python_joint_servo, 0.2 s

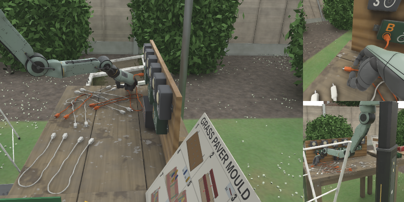R joints 8 26 65 11 -45 29, 803 -22 25, 26 44 -86, 86 -51 0, 13, tips 22 33 129, 23 79 131, 8 53 89, -13 48 79. Torso joints 659. Base. Camera -85 -1376 613, 58 72 -38, 79 -62 3
arm.servo_j([0.133, 0.456, 1.129, 0.191, -0.792, 0.508])
arm.gripper.move(0.013)
arm.move_thumb(0.022, 0.033, 0.129)
arm.move_index(0.023, 0.079, 0.131)
arm.move_middle(0.008, 0.053, 0.089)
arm.move_ring(-0.013, 0.048, 0.079)
torso.move(0.659)
base.move(0.000, 0.000, 0.000)

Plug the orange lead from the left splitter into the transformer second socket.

arm.servo_j([0.125, 0.491, 1.015, 0.245, -0.682, 0.426])
arm.gripper.move(0.011)
arm.move_thumb(0.022, 0.035, 0.128)
arm.move_index(0.023, 0.077, 0.130)
arm.move_middle(0.008, 0.052, 0.089)
arm.move_ring(-0.014, 0.048, 0.079)
